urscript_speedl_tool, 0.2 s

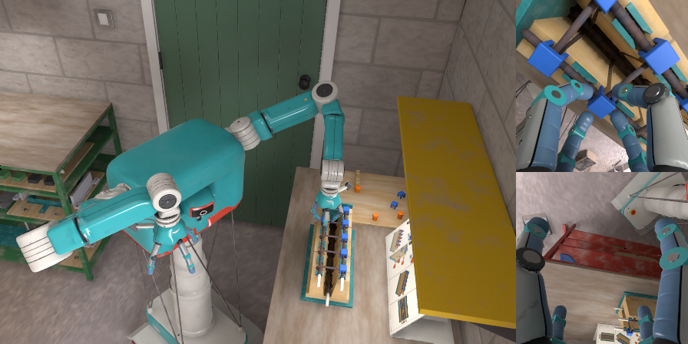R -206 919 810, 0 100 1, 68 -1 73, 126, tips 0 -73 123, 72 0 123, 0 72 123, -72 0 123. L 251 1136 1172, 0 100 1, 99 0 -17, 33, tips 0 23 123, 22 0 123, 0 -23 123, -22 0 123. Base. Camera 1287, 1 62 78, 100 -1 0

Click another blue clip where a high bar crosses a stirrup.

speedl(in_tool([0.000, 0.000, 0.000, 0.00, 0.00, 0.00]), a=5) # right
rq_move(0) # right
set_thumb([0.000, 0.000, 0.000]) # right
set_index([0.000, 0.000, 0.000]) # right
set_middle([0.000, 0.000, 0.000]) # right
set_ring([0.000, 0.000, 0.000]) # right
speedl(in_tool([-0.002, 0.002, -0.005, 0.00, 0.00, 0.00]), a=5) # left
rq_move(182) # left
set_thumb([0.000, 0.000, 0.000]) # left
set_index([0.000, 0.000, 0.000]) # left
set_middle([0.000, 0.007, 0.001]) # left
set_ring([0.000, 0.000, 0.000]) # left
set_base([0.000, 0.000, 0.00])
